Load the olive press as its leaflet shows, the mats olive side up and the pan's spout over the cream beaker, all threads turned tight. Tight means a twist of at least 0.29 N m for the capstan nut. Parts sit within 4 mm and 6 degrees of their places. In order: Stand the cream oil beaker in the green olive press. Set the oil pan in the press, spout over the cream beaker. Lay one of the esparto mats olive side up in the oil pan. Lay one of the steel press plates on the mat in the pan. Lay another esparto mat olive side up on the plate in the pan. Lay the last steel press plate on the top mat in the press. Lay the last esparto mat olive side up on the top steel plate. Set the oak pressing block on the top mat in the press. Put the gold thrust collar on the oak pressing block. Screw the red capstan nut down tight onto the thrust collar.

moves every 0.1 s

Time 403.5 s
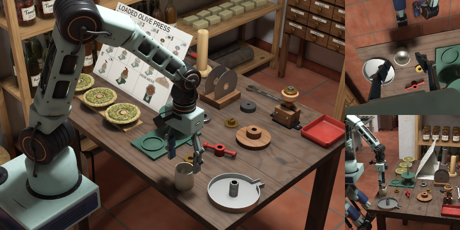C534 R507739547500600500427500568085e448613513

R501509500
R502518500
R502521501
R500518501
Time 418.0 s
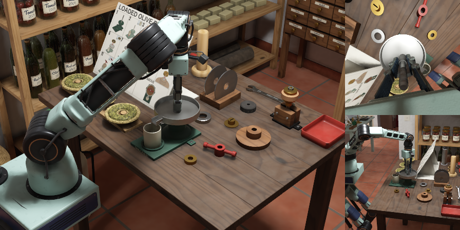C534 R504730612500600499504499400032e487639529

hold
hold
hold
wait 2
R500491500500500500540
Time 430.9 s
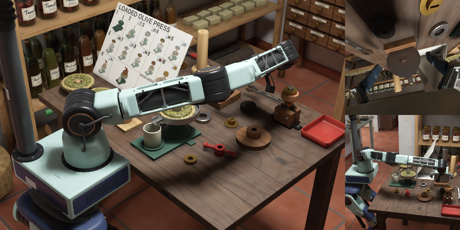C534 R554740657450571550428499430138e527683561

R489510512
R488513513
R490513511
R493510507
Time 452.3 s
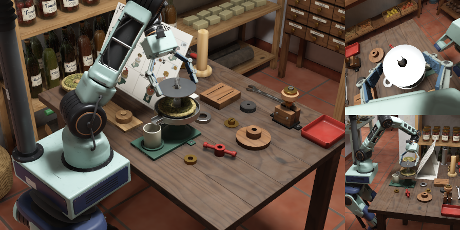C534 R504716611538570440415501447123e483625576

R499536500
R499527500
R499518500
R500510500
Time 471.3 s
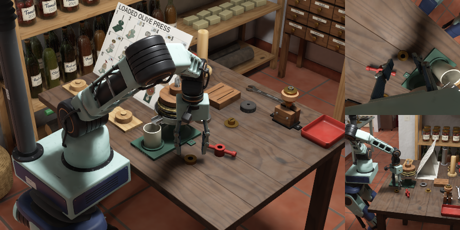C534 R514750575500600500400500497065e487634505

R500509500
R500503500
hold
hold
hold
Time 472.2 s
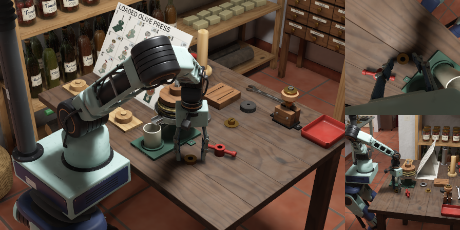C534 R513756575500600500400500497065e490636507

R499503500
hold
hold
R500500500500500500463
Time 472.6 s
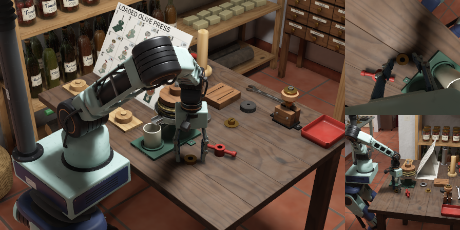C534 R513756575500600500400500497065e491636507

hold
hold
hold
hold
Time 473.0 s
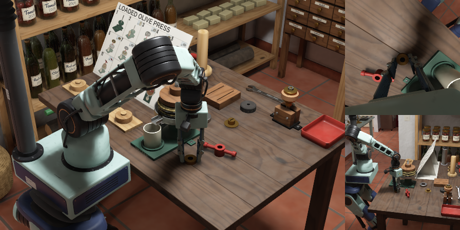C534 R513756575500600500400500497039e491636507

hold
hold
hold
R500491500e496500496
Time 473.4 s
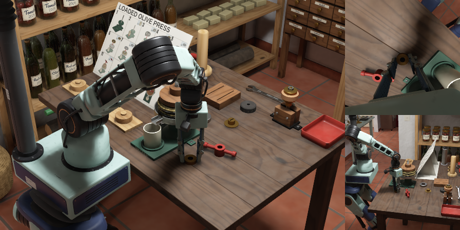C534 R513756575500600500400500497038e491636507

R500480500
R499466502
R499453505e478488493
R497445510e479489495
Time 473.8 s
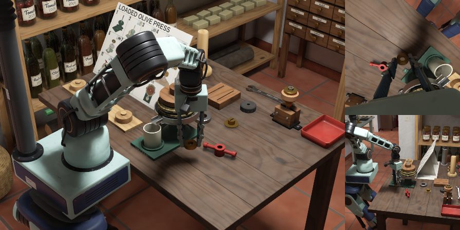C534 R513739577501600500400501497038e483632504

R495444515e484490501
R494444522500499501500
R493446528
R491449533
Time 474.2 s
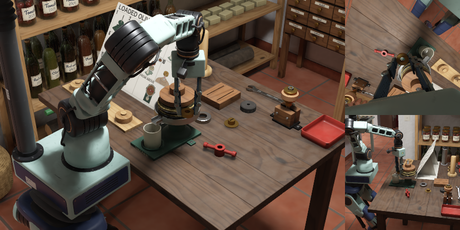C534 R510715587500600500400500496038e477627506

R489451537
R488455539
R488459541
R490471538
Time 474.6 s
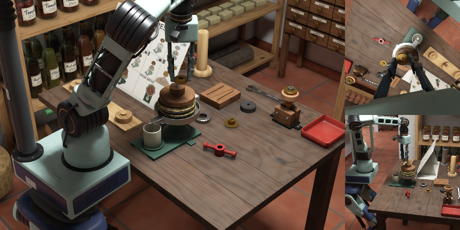C534 R505697603500600500400500497038e477621519

R492484532
R494499521
R497509511
R499510504
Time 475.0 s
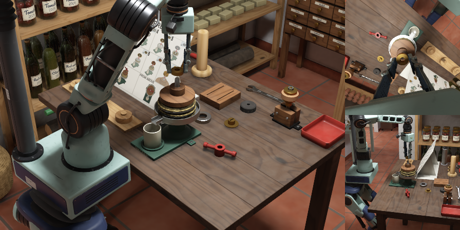C534 R503697611500600500400500497038e477618528

R500507501
hold
hold
hold
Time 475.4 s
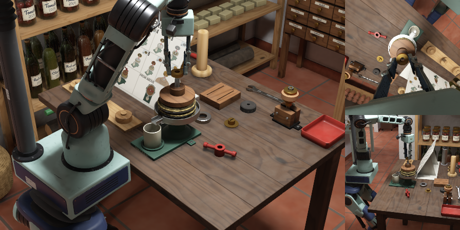C534 R503698611500600500400500497038e477618528

R500505501
R500511501
R500514501
R500514500
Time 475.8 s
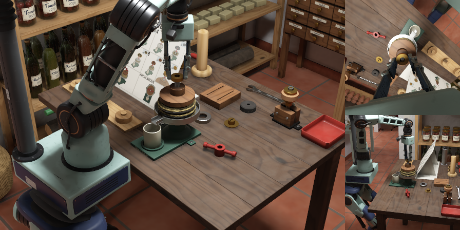C534 R503703612500600500400500497038e478618529

R500515500
R500514500
R500510500
R500506500500500500517
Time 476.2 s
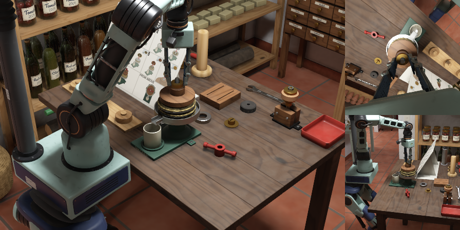C534 R503709612500600500400500497039e479619529

R500503500
R500501500
hold
hold
hold
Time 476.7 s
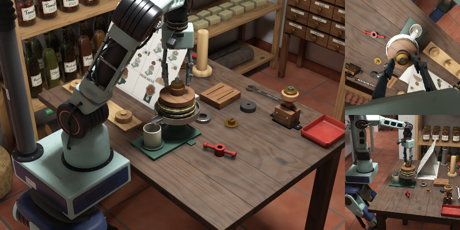C534 R503709612500600500400500496056e480619530

R500491500
R500481499500499500500
R503474497500497500500
R509472493500494500500
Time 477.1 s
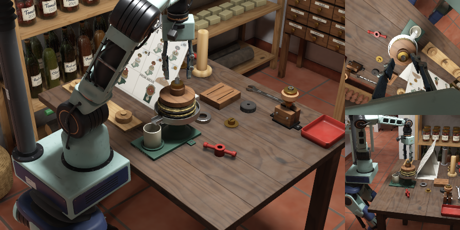C534 R504700611500600500400500493056e478619528

R516485487500490500500
R523502482500486500500
R528519479499482500500
R531531477499478500500
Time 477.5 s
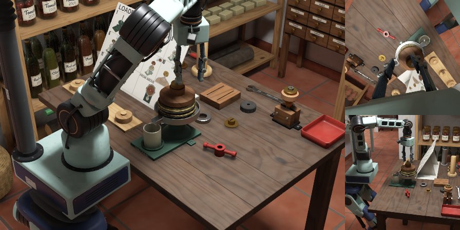C534 R515703603500600500405500470056e484624521

R530537477500476500500e528528479
R529539477500476500500e527531479
R527540479500476499500e523530481
R525540480500476499500e520529483
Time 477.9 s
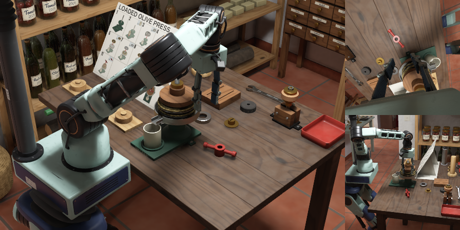C534 R527721593499600500422499437056e496637512

R524542480500476499500e519530484
R523543482500477499500e518531486
R519542486500480499500e515528489
R514537489500485499500e512523493
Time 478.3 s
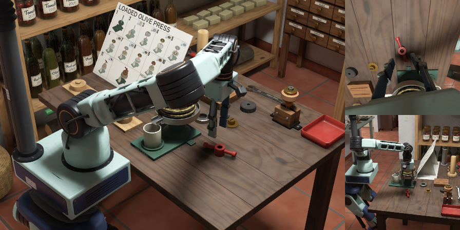C534 R535737587499600500444499417056e504650506

R508529493500491499500e509516496
R504520497500496499500e505509499
R501512499e503505500
R500507500
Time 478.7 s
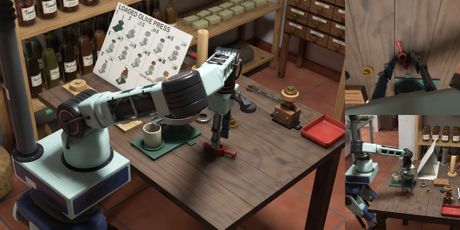C534 R537747585499600500451500413056e507656505

R501503500500500499500
hold
hold
hold
R499507500
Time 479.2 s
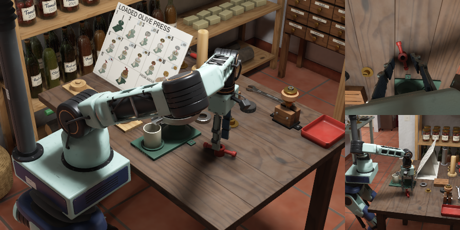C534 R537747585500600500452500413056e507656505

R499515499
R499518500
R500516500
R500511500
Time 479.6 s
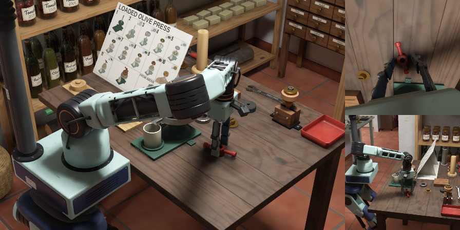C534 R537754585500600500451500413056e509658506

R500506500
R500503500
hold
hold
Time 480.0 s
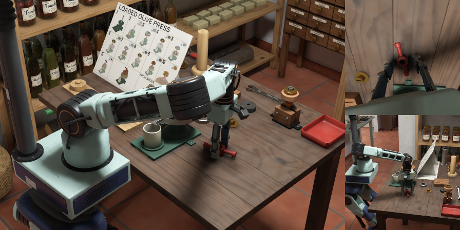C534 R537756585500600500451500413056e509659506

R500500500500500500467
hold
hold
hold
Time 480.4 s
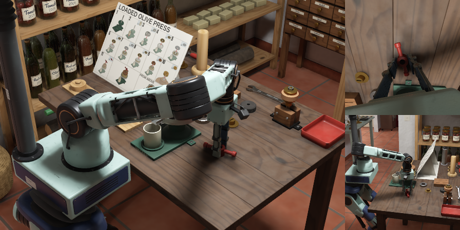C534 R537756585500600500451500413036e509659506

hold
hold
hold
hold
R500491500e498499498
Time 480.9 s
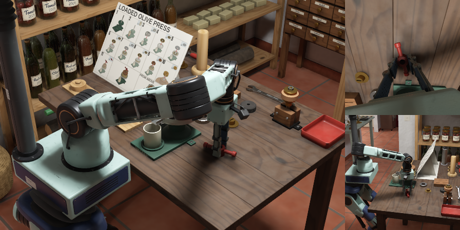C534 R537756585500600500451500413033e509659506

R499479500500501500500e495494498
R499465500500506500500e490484500
R497455501500512500500e486476502
R495450504500519500500e483472505
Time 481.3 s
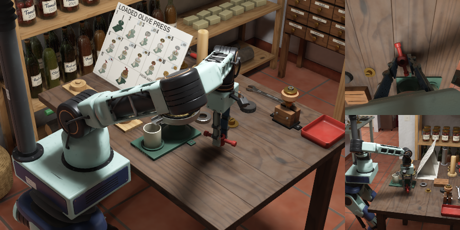C534 R537742585500600500444500417033e505653505

R492451507500525501500
R488454510500527501500
R485455512500527500500
R481457515500526501500e480471514
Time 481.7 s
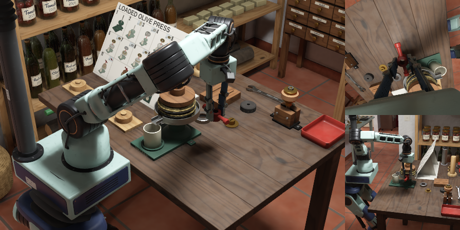C534 R532722589500600500416500446033e495639510

R478460517500526501500e481473516
R475464520500527501500e478472519
R471469522500527501500e476473521
R469471525500527500500e474475522
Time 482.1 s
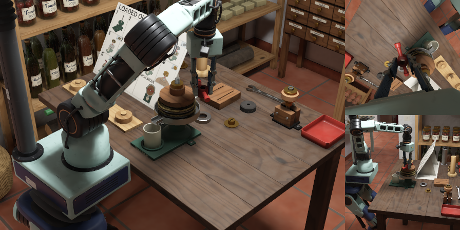C534 R521706597500600500401500484033e486626518

R468474526500526500500e474477523
R468478525500523501500e475480522
R470484523501518501500
R477493518501511501500
